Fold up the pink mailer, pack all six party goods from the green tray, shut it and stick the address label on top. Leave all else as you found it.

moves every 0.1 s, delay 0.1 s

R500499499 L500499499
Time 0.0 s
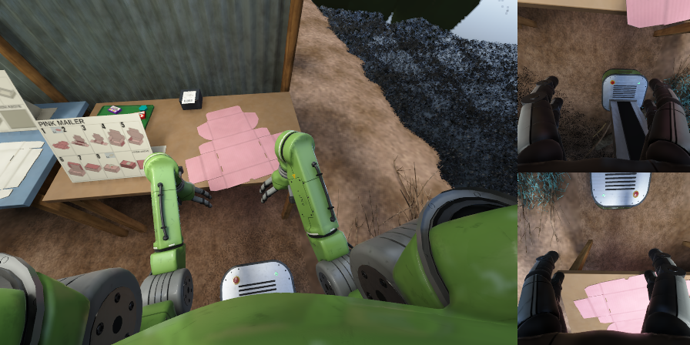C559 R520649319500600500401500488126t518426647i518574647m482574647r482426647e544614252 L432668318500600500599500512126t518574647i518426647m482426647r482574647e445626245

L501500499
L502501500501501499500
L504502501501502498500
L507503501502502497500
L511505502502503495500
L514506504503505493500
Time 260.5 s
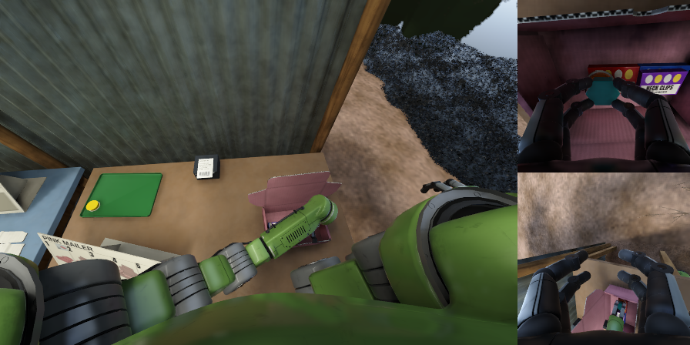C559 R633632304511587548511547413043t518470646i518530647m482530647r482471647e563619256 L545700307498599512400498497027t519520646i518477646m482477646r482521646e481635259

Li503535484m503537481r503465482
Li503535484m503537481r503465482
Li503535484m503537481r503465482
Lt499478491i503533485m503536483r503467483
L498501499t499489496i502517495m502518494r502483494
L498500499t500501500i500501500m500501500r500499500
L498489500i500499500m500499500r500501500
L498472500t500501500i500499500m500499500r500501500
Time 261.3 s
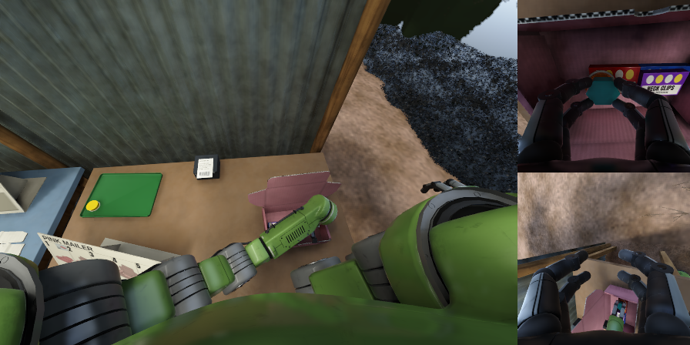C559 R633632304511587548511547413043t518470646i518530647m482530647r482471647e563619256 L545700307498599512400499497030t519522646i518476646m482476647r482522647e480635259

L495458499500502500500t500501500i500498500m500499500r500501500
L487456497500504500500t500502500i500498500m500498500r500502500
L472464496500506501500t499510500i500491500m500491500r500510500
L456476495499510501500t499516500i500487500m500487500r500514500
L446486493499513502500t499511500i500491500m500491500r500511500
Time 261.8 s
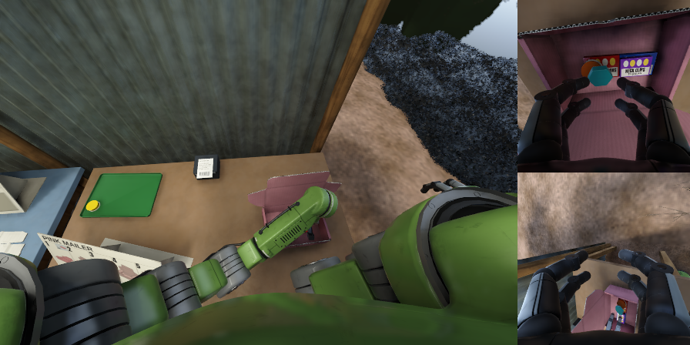C559 R633632304511587548511547413043t518470646i518530647m482530647r482471647e563619256 L537681306500599512400499504043t519529646i518469646m482470647r482529647e476636258

L443489493499513502500i500496500
L443489493499513502500
L444489493498513502500
L444489493498514502500
L444489493499514502500
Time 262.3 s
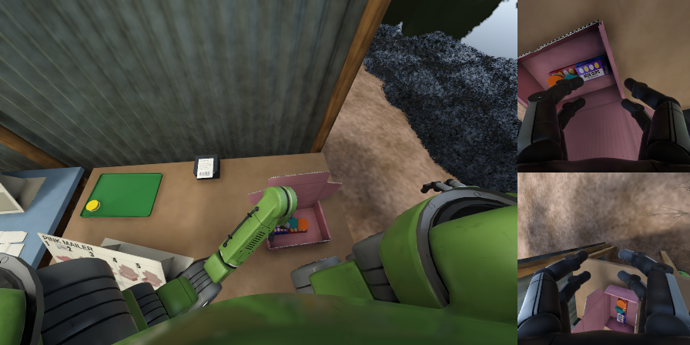C559 R633632304511587548511547413043t518470646i518530647m482530647r482471647e564619256 L509675303501599510404498528058t518537646i518463646m482463647r482537647e457640249

L443489494499513502500
L443489495499513502500
L443489500499514502500
L445490508499514502500
L448491519499513502500
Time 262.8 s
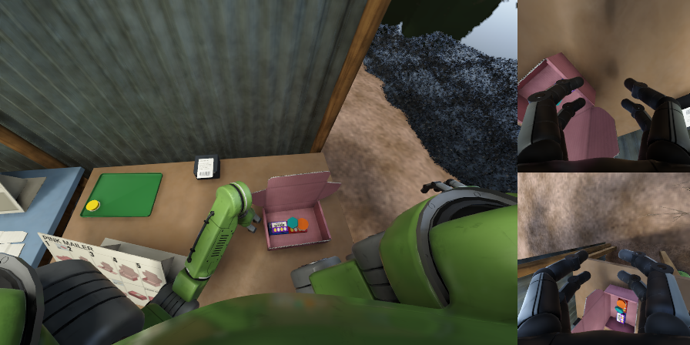C559 R633632304511587549511548413043t518470646i518530647m482530647r482471647e564619256 L481669302503600509414498551058t518537646i518463646m482463647r482537647e445638236

L453492530499513502500
L457493538499512503500
L459493542500511502500
L461493543500511502500
L461492543500511502500
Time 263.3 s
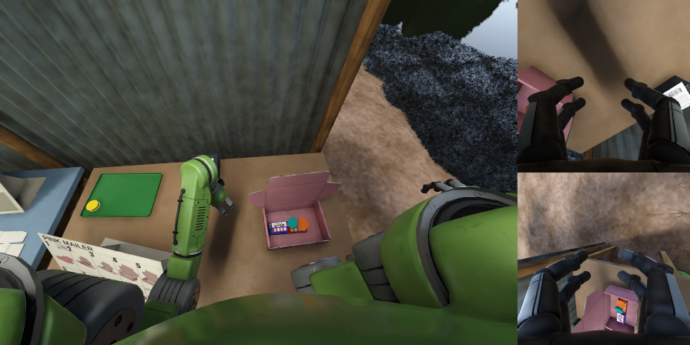C559 R633632304511587549511547413043t518470646i518530647m482530647r482471647e564619256 L458665320503600506427498568058t518537646i518463646m482463647r482537647e447632243

L461492543500511502500
L461492542500511501500
L461493542500512501500
L461492543501512501500
L462492543501511501500
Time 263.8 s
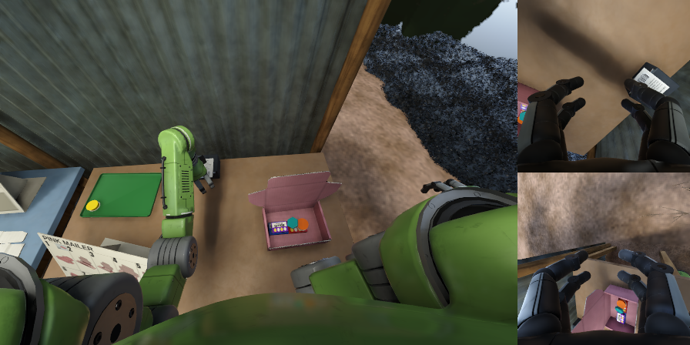C559 R633632304511587548511547413043t518470646i518530647m482530647r482471647e564619256 L440662342502600504442498582058t518537646i518463646m482463647r482537647e445626265

L462492543500511501500
L461492542500511501500
L461492542501511501500
L471494531501508501500
L485496515
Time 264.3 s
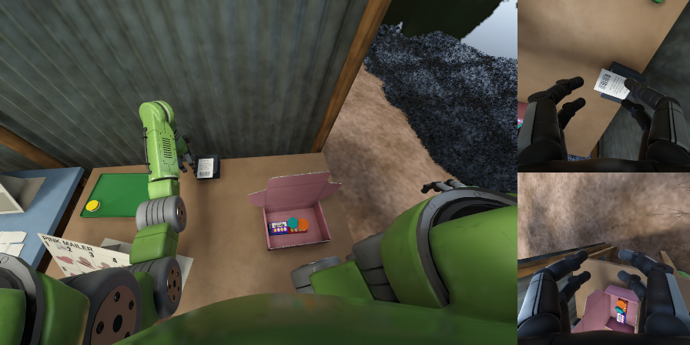C559 R633632304511587548511547413043t518470646i518530647m482530647r482471647e564619256 L421659364502600502459499591058t518537646i518463646m482463647r482537647e436615287

Le499490499
Le502493496
hold
hold
hold
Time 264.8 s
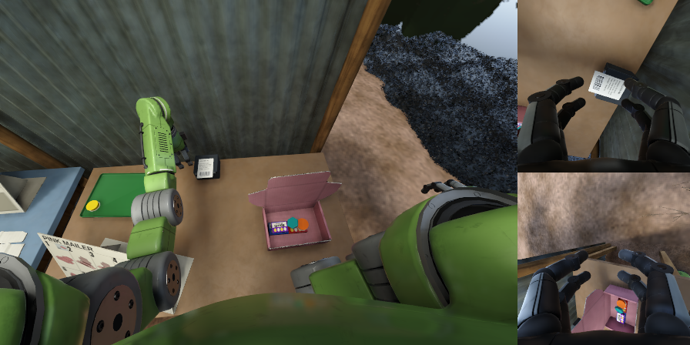C559 R633632304511587549511548413043t518470646i518530647m482530647r482471647e564619256 L419658366502600503460498592058t518537646i518463646m482463647r482537647e434612291

B500503500
B500512500
B500524499
B500535499
B501545499
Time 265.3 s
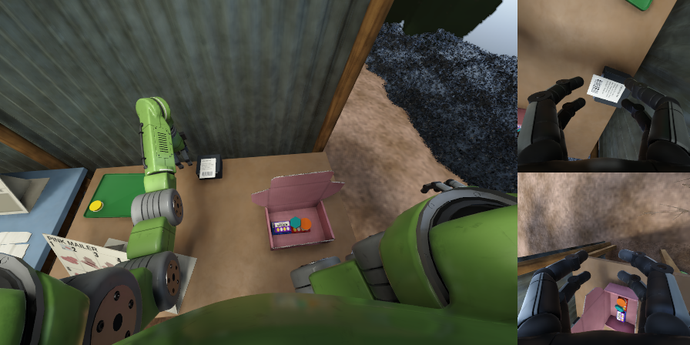C559 R632633304511587548510547413043t518470646i518530647m482530647r482471647e562619256 L418658366501600503461498592058t518537646i518463646m482463647r482537647e433612290

B501554499
B501560498
B500563498
B501563498
B501561499
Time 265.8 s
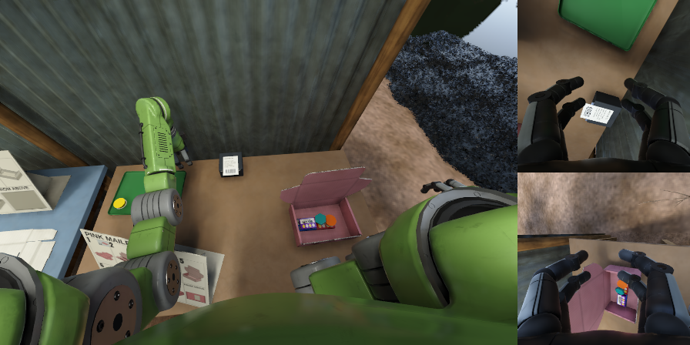C559 R633632304511587548511547413043t518470646i518530647m482530647r482471647e568619256 L419658366502600503460498592058t518537646i518463646m482463647r482537647e438612291

B501557499
B500551499
B500542499
B500531499
B500519499
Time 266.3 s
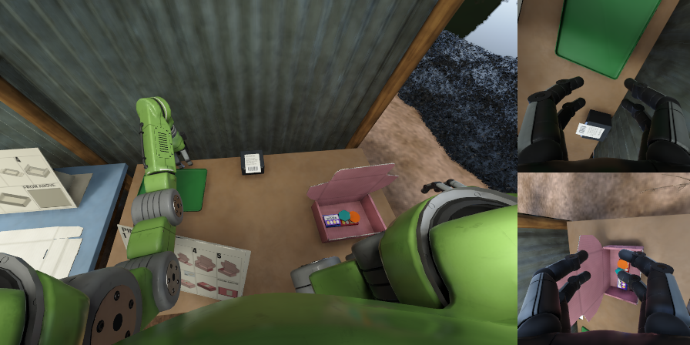C559 R634631304512587548511547413043t518470646i518530647m482530647r482471647e567619256 L420659366502600503461498592058t518537646i518463646m482463647r482537647e438612291

B500508500
hold
hold
hold
hold
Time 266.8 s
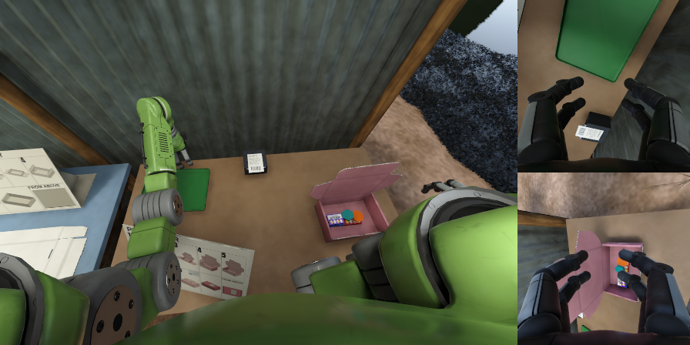C559 R633632304511587548511547413043t518470646i518530647m482530647r482471647e563619256 L419658366501600503461498592058t518537646i518463646m482463647r482537647e434612291

hold
L478506490500504500500
L462512481500508500500
L453516477499510500500
L453515477499510501500
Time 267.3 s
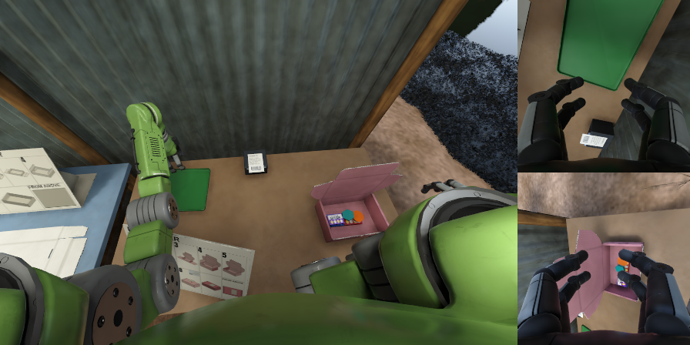C559 R633632304511587548511547413043t518470646i518530647m482530647r482471647e564619256 L410662362502600502467498594058t518537646i518463646m482463647r482537647e432613288

L453516477499510501500
L453516478500510501500
L452515478500510501500
L453515478500510501500
L454517477499510501500
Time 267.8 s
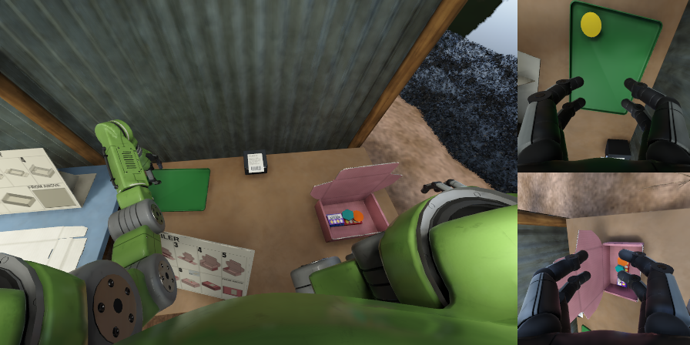C559 R633632304511587548511547413043t518470646i518530647m482530647r482471647e564619256 L385670351501600501485499599058t518537646i518463646m482463647r482537647e422615284

L456520478500509501500
L461528480500507501500
L467536483500506501500
L476544486
L484545489
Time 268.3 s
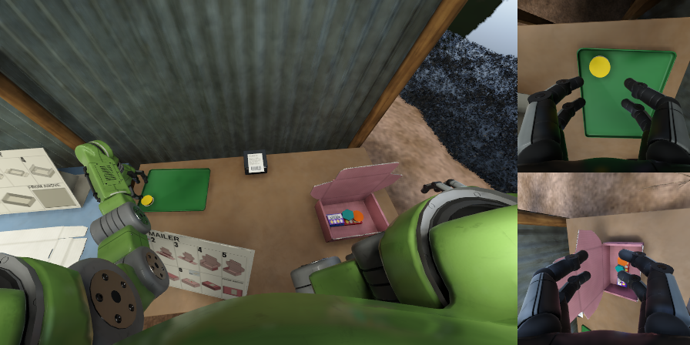C559 R633632304511587549511547413043t518470646i518530647m482530647r482471647e564619256 L364685342501600500499500600058t518537646i518463646m482463647r482537647e412616282

L493530493
hold
L501500500
hold
hold
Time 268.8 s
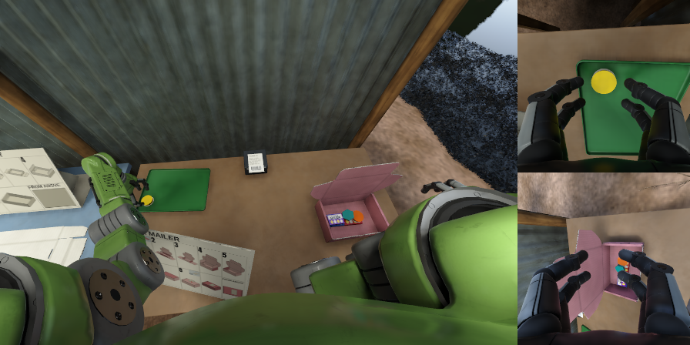C559 R633632304511587548511547413043t518470646i518530647m482530647r482471647e564619256 L361695339501600500499500600058t518537646i518463646m482463647r482537647e410618281

hold
hold
hold
L501499499
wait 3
L502511499t500498500i500503500m500503499r500497499
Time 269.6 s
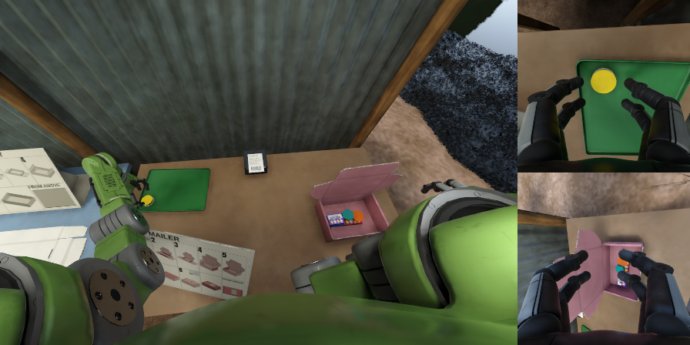C559 R633632304511587548511547413043t518470646i518530647m482530647r482471647e564619256 L362695340500600500499500600058t518537646i518463646m482463647r482537647e410618281

L504523500t500493499i500511499m500511498r500489498
L504526500t500498500i500503500m500504500r500496500
L502521500500500501500i500499501m500498501r500502501
L501517499i500496501m500495501
L501513499i500497500
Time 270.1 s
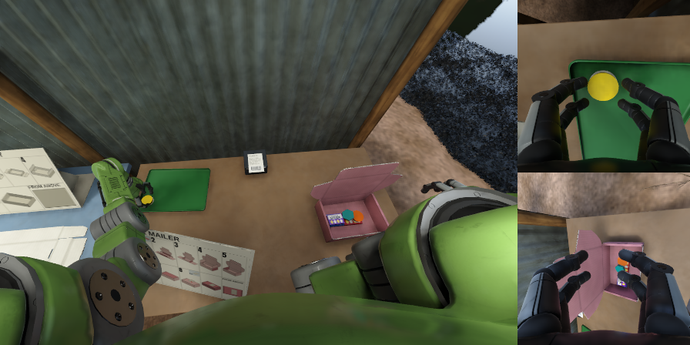C559 R633632304511587548511547413043t518470646i518530647m482530647r482471647e564619256 L363705340500600500499500600050t518534646i518468646m482468646r482532646e409619283

L500507499
hold
hold
hold
Lt500495500i500506500m500506500r500494500
Lt500489500i500511500m500511500r500488500
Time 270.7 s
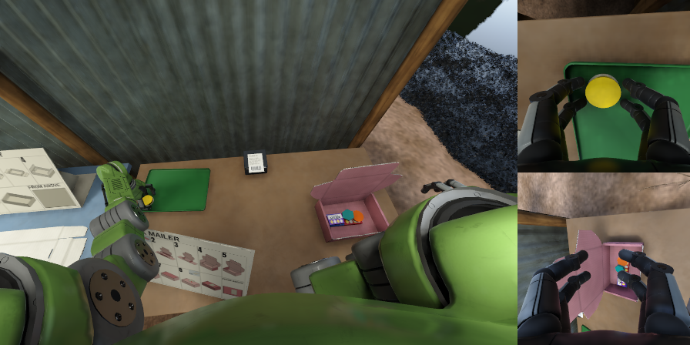C559 R633632304511587548511547413043t518470646i518530647m482530647r482471647e564619256 L363708340500600500499500600053t518534646i518465646m482465647r482535647e409619284

Lt500489500i500512500m500512500r500488500
Lt500489500i500512500m500512500r500488500
Lt500494498i500510497m500511497r500490497
L501500499t500485494i500522491m500523491r500479491
Lt500477489i500534483m500535482r500467483
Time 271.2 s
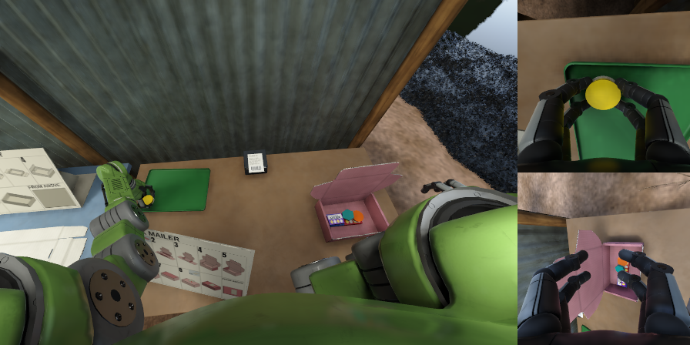C559 R633632304511587548511547413043t518470646i518530647m482530647r482471647e564619256 L363708340500600500499500600030t518523647i518476647m482476647r482523647e409619284

Lt500476490i500533484m500534483r500467484
L500491499t500478490m500534483
L500477499t500482493i500528488m500529487r500473488
L500466499
L500463499t499480491i500532485m500532484r500469485
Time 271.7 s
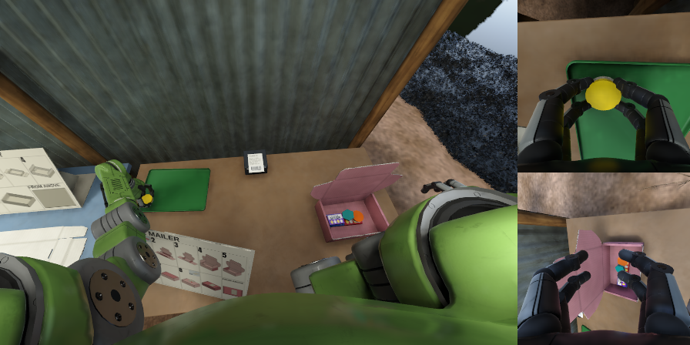C559 R633632304511587548511547413043t518470646i518530647m482530647r482471647e564619256 L363705340500600500499500600026t519520645i518478646m482478646r482521645e410620282

L500471499t499479491i500533484m500534483r500468485
L500485499
hold
hold
hold
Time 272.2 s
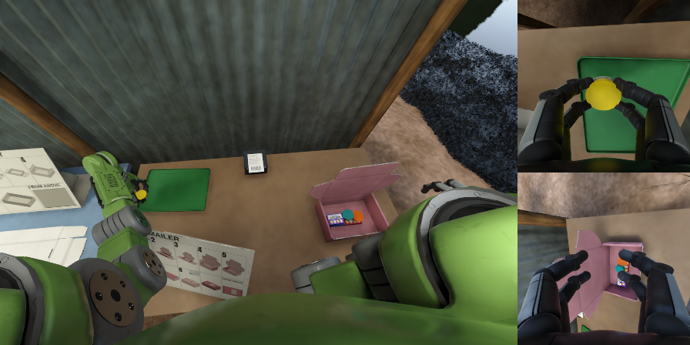C559 R633632304511587548511547413043t518470646i518530647m482530647r482471647e564619256 L363693340500600500499500600026t519520645i518478646m482478646r482521645e411619281

L503480501
L508461503
L518456508500499500500
L528463513
L534467517500498500500
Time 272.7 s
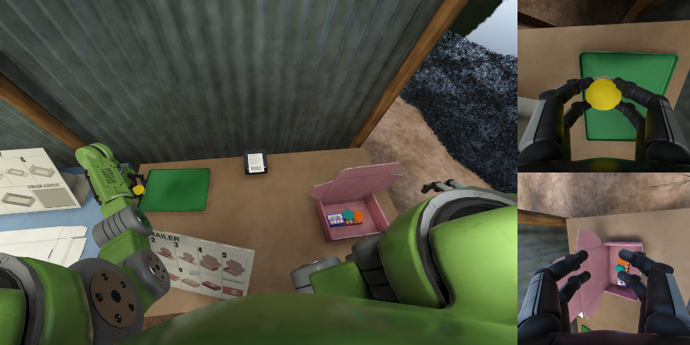C559 R633632304511587548511547413043t518470646i518530647m482530647r482471647e564619256 L366682341499600500498500600026t519520645i518478646m482478646r482521645e414617280

L535469518
L536470518499498499500
L536469518
L536470518500498499500
L534472516
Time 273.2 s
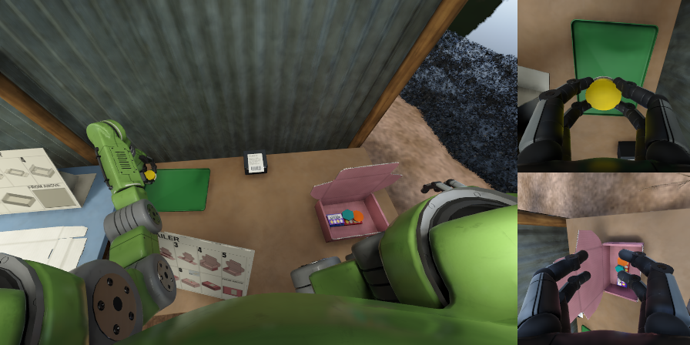C559 R633632304511587548511547413043t518470646i518530647m482530647r482471647e564619256 L384666350499600500496500600026t519520645i518478646m482478646r482521645e421613283

L522481510
hold
hold
hold
hold
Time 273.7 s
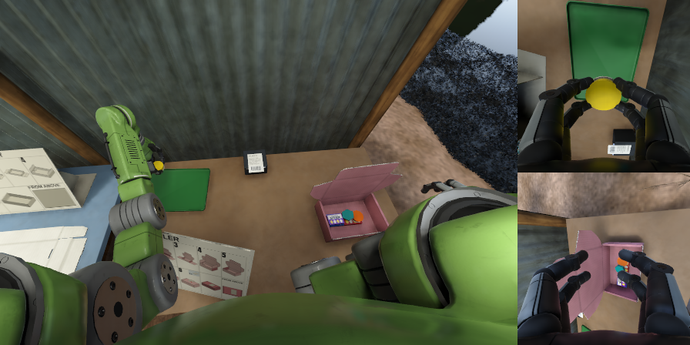C559 R633632304511587548511547413043t518470646i518530647m482530647r482471647e564619256 L393658355500600500494500600026t519520645i518478646m482478646r482521645e424610286

hold
Li501533484m501534483r501468485
L500499498i501533484m501534483r501468485
Li501533484m501534482r501468485
Li501533484m501534482r501468485
Li501533484m501534482r501468485
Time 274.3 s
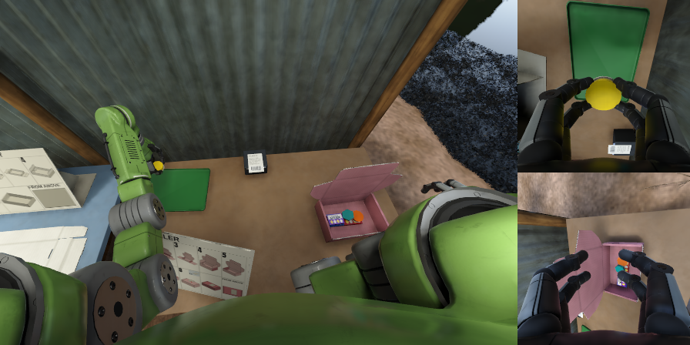C559 R633632304511587548511547413043t518470646i518530647m482530647r482471647e564619256 L393658355500600500494500600026t519520645i518478645m482478646r482521645e425610286

Li501533484m501534482r501468485
Li501533484m501534482r501468485 B499498500
Li502533484m501534482r502468485 B497493500
Li502533484m502534482r502468485 B493485500
Li502533484m502534482r502468485 B488477500
Li502533484m502534482r502468485 B484469501
Li502533484m502534482r502468485 B481463501
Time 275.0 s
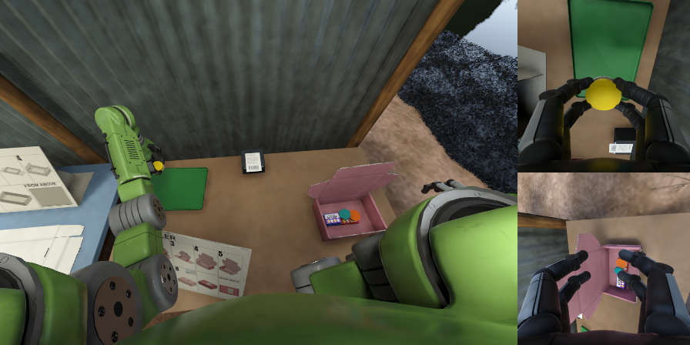C559 R634631303512587548511547413043t518470646i518530647m482530647r482471647e566619255 L394659354501600500494500600026t519520645i518478645m482478646r482521645e427610285

Li502533484m502534482r502468485 B478456501
Li502533484m502534482r502468485 B474451500
Li502533484m502534482r502468485 B472445500
Li502533484m502534482r502468485 B470442501
Li502533484m502534482r502468485 B469438501
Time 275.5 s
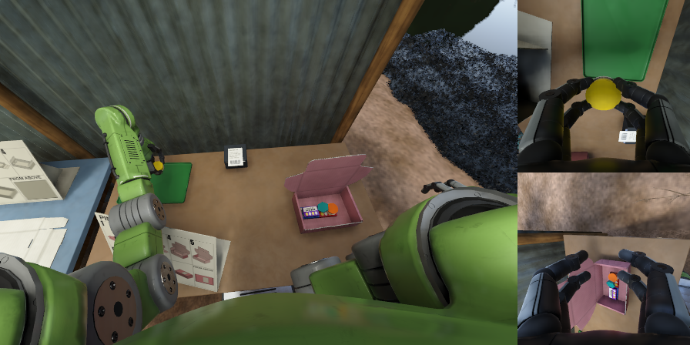C559 R633632303512587548511547413043t518470646i518530647m482530647r482471647e565619255 L393658355500600500494500600026t519520645i518478645m482478646r482521645e425610285

Li502533484m502534482r502468485 B467436501
Li502533484m502534482r502468485 B466434501
Li502533484m502534482r502468485 B466434501
Lt498479491i502533484m502534482r502468485 B467435501
Li502533484m502534482r502468485 B468437501
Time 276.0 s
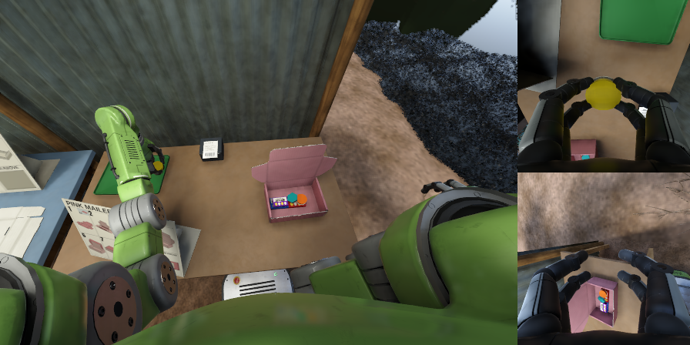C559 R633632304511587548511547413043t518470646i518530647m482530647r482471647e564619256 L393658355500600500494500600026t519520645i518478645m482478646r482521645e424610286

Li502533484m502534482r502468485 B469439501
Lt499479491i502533484m502534482r502468486 B470443500
Li502533484m502534482r502469486 B473448500
Li502533484m502534482r502469486 B476453501
Li502533484m502534482r502468486 B479458501
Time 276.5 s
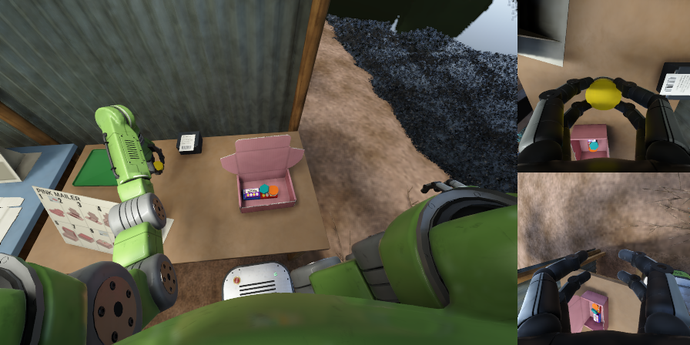C559 R633632304511587548511547413043t518470646i518530647m482530647r482471647e563619256 L393658355500600500494500600026t519520645i518478645m482478646r482521645e424610286

Li502533484m502534482r502468486 B482465501
Li502533484m502534482r502469486 B486473500
Li502533484m502535482r502469486 B490480500
Li502533484m502535482r503469486 B494488500
Li503533484m502535482r503469486
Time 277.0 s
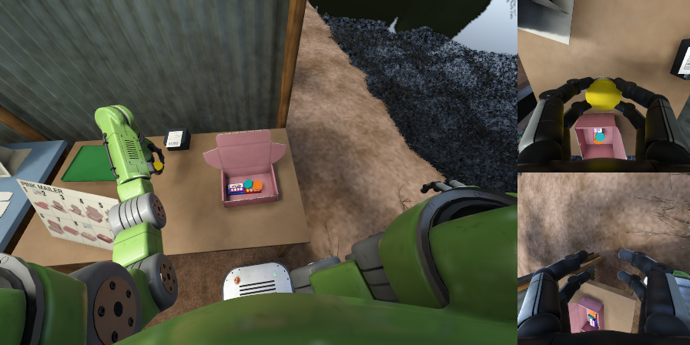C559 R632632304511587549511548413043t518470646i518530647m482530647r482471647e562619256 L392658355500600500494500600026t519520645i518478645m482478646r482521645e423610286

Li503533484m502535482r503469486
Li503533484m503535482r503469486
L499500499i503533484m503535482r503469486
Li503533484m503535482r503469486
Li503533484m503535482r503469486
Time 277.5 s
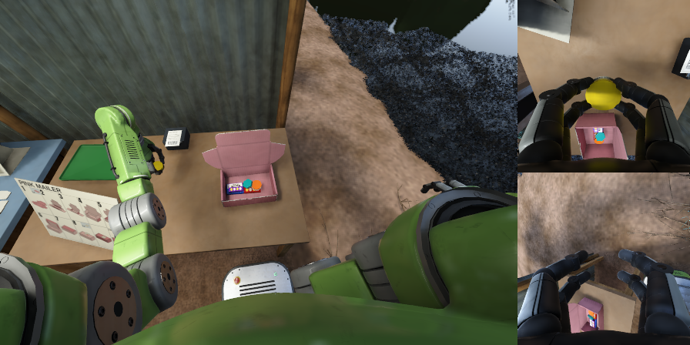C559 R633632304511587548511547413043t518470646i518530647m482530647r482471647e565619256 L393658355500600500494500600026t519520645i518478645m482478646r482521645e425610286

Li503533484m503535482r503469486
Li503533484m503535482r503469486
Li503533484m503535482r503469486
Li503533484m503535482r503469486
L500500499i503533484m503535482r503469486
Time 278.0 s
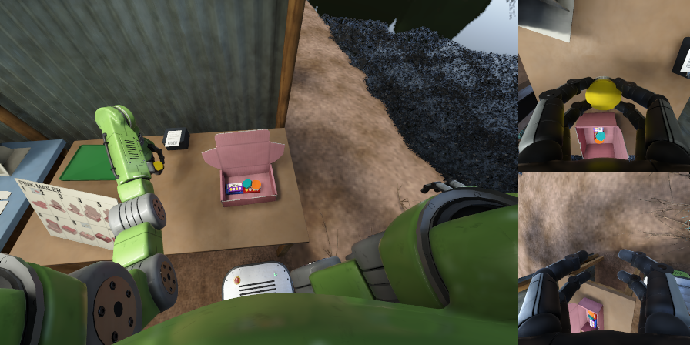C559 R633632304511587548511547413043t518470646i518530647m482530647r482471647e564619256 L393658355500600500494500600026t519520645i518478645m482478646r482521645e424610286

L514505496i503533484m503535482r503469486
L534513493500499500500i503533484m503535481r503469486
L547518490500498500500i503533484m503535481r503469486
L550519490500497500500i503533484m503535481r503469486
L550520490i503533484m503535481r503469486
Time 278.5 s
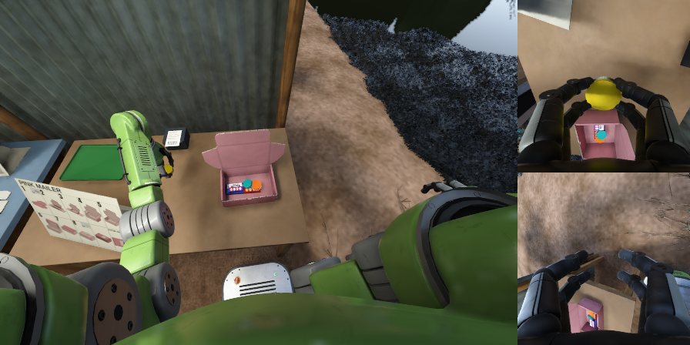C559 R633632304511587548511547413043t518470646i518530647m482530647r482471647e564619256 L405663353500600500493500600026t519520645i518478645m482478646r482521645e431615281

L549520491500498499500i503533484m503535481r503469486
L548520492500498499500i503533484m503535481r503469486
L549520494i503533484m503535481r503469486
L550517497500499500500i503533484m503535481r503469486
L551515501i503533484m503535481r503469486
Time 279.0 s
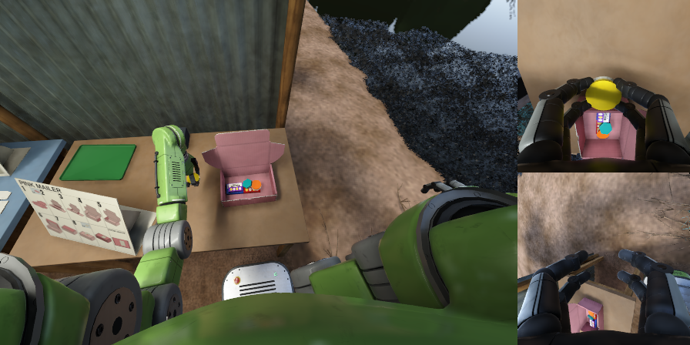C559 R633632304511587548511547413043t518470646i518530647m482530647r482471647e564619256 L430673349500600500489500599026t519520645i518478645m482478646r482521645e441624273

L551513506500499499500i503533484m503535481r503469486
L551511510i503533484m503535481r503469486
L550510511i503533484m503535481r503469486
L549511511i503533484m503535481r503469486
L539518509i503533484m503535481r503469486
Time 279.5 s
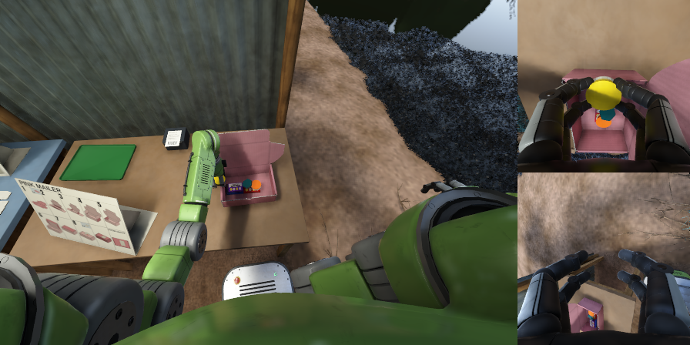C559 R633632304511587548511547413043t518470646i518530647m482530647r482471647e564619256 L457680352499600500488500599026t519520645i518478645m482478646r482521645e450627276

L525527505i503533484m503535481r503469486
L511534502i503533484m503535481r503469486
L503535500i503533484m503535481r504469486
L499529499t498479491i503533484m503535481r504469486
L498522499i504533484m503535481r504469486
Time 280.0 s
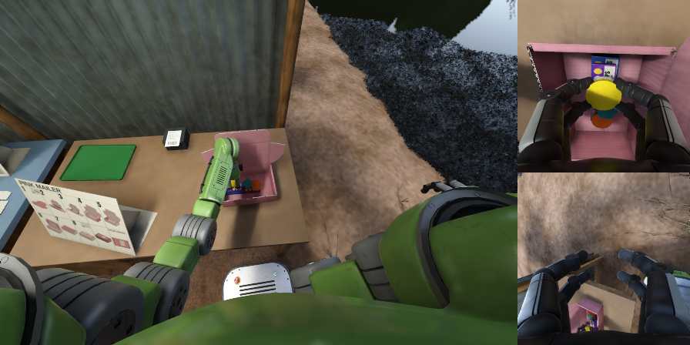C559 R633632304511587548511547413043t518470646i518530647m482530647r482471647e563619256 L469695355500600499488501599026t519520645i518478645m482478646r482521645e454629279

L498513499i504533484m503535481r504469486
Li504533484m503535481r504469486
Li504533484m503535481r504469486
Li504533484m504535481r504469486
Li504533484m504535481r504469486
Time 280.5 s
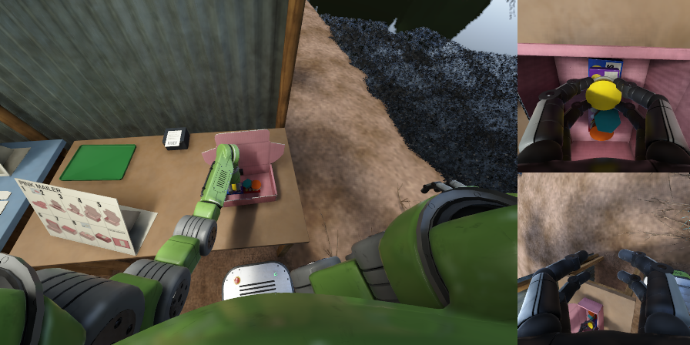C559 R633632304511587548511547413043t518470646i518530647m482530647r482471647e564619256 L469701354500600500488500599026t519521645i518478645m482478646r482521645e454630279

Li504533484m504535481r504469486
Li504533484m504535481r504469486
L498499500i504533484m504535481r504469487
Li504533484m504535481r504469487
Li504533484m504535481r504469487
Li504533484m504535481r504470487
Li504533484m504535481r504470487
Lt499486495i503523491m503524489r503479493
Lt500497499i501506499m501506498r501495499
